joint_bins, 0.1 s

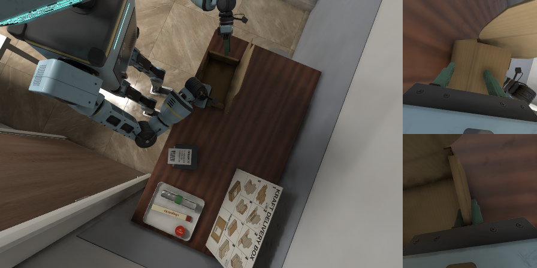R joints 52 17 -60 98 22 -92 63, 477 -71 22, 36 -2 -93, -6 -100 0, 9. L joints 31 32 -14 99 75 -70 22, 493 195 93, 31 -73 -61, -4 -65 76, 68. Torso joints 486. Base. Camera 504 -337 1127, -2 9 -100, 96 28 0

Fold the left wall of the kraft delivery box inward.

128 128 128 128 128 128 128 12 128 126 125 129 125 129 131 157 128 128 128 128
